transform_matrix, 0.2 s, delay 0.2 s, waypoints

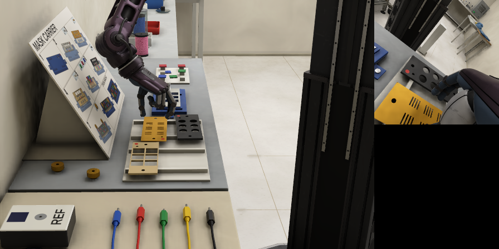R 428 -248 53, 0 1 -100, -59 81 1, 49, tips 13 8 105, 20 70 106, 5 70 106, -9 34 55, -18 33 50. Base. Camera 1250 627 522, -67 -63 -38, -69 73 1
matrix: -0.806 -0.592 -0.004 0.428 -0.592 0.806 0.008 -0.248 -0.001 0.009 -1.000 0.053; gripper: 0.049; thumb: 0.013 0.008 0.105; index: 0.020 0.070 0.106; middle: 0.005 0.070 0.106; ring: -0.009 0.034 0.055; little: -0.018 0.033 0.050
base: 0.000 0.000 0.000

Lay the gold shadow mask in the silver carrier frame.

matrix: -0.716 -0.698 0.003 0.438 -0.698 0.716 0.002 -0.242 -0.004 -0.001 -1.000 0.048; gripper: 0.067; thumb: 0.013 0.000 0.105; index: 0.019 0.079 0.106; middle: 0.005 0.079 0.106; ring: -0.009 0.034 0.056; little: -0.017 0.033 0.050
